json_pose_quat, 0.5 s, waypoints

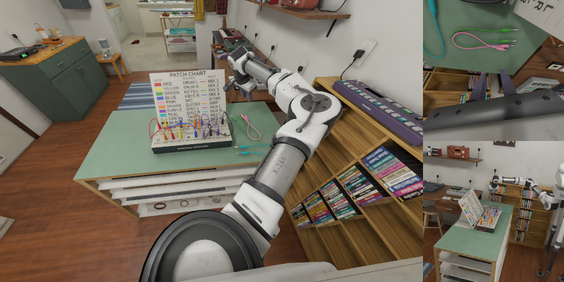R 870 -271 964, 22 -40 -89, 87 49 0, 30. Base. Camera 248 -9 1357, 66 -8 -75, -12 -99 0
{"arm": {"position": [0.870, -0.271, 0.964], "rotation": [0.199, 0.492, 0.839, -0.119], "gripper": 0.030}, "base": [0.000, 0.000, 0.000]}

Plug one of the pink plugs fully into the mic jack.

{"arm": {"position": [0.884, -0.307, 0.898], "rotation": [0.348, 0.252, 0.898, -0.097]}}
